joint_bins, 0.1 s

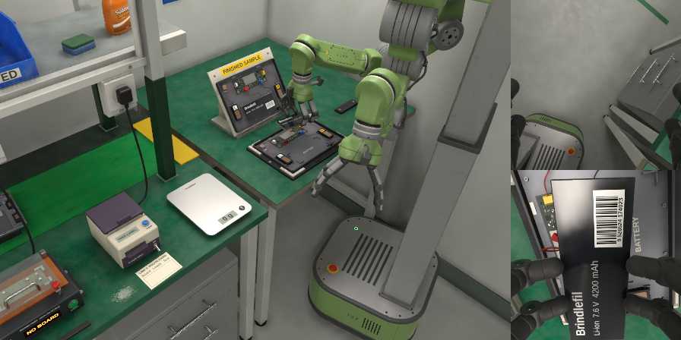R joints -44 -11 57 60 129 137 18, 382 95 869, 0 0 -100, -91 42 0, 48, tips 18 -32 133, 18 31 132, -18 31 132, -18 -32 133. L joints 94 -35 54 121 105 164 -148, 58 508 1012, -3 38 -93, 93 34 11, 126, tips 18 74 147, 18 -74 147, -18 -74 147, -18 74 147. Torso joints 732. Base. Camera -131 1280 1746, 37 -66 -65, -86 -51 3

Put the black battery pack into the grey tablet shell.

121 140 121 121 131 122 128 66 128 128 128 128 128 128 128 128 128 128 128 128 128 128 128 128 128 128 128 255 128 128 128 128 128 128 128 128 128 128 128 128 128 128 128 128
